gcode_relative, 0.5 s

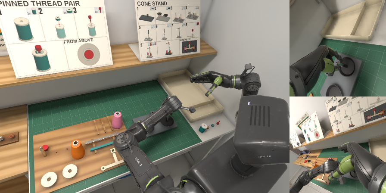R 358 -202 1182, 16 90 -42, 99 -17 0, 96, tips 15 -12 123, 21 106 124, 4 106 125, -13 107 122, -28 104 102. L 443 -175 895, 1 1 -100, -68 74 0, 0, tips 3 -35 125, 28 -55 126, 7 -45 69, -10 -42 61, -22 -41 56. Base. Camera 43 415 1681, 53 -48 -70, -56 -81 14

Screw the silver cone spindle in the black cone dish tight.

T2 G91 G1 X0.0 Y0.0 Z0.0 A0.0 B0.0 C0.0 S1.9
T2 M100 (thumb) 12.6 -2.7 -0.2
T2 M100 (index) -11.0 2.5 -0.4
